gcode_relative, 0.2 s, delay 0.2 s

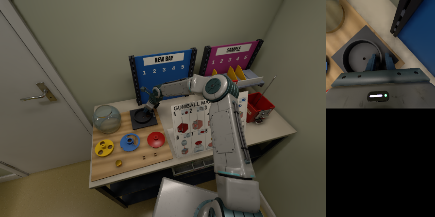R 572 444 46, 6 46 -88, 99 -11 1, 26. Base. Head 15 49. Camera -1 171 765, 64 18 -75, 27 -96 0

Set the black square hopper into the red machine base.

G91 G1 X0.6 Y0.1 Z-0.1 A0.0 B0.0 C0.0 S0.0
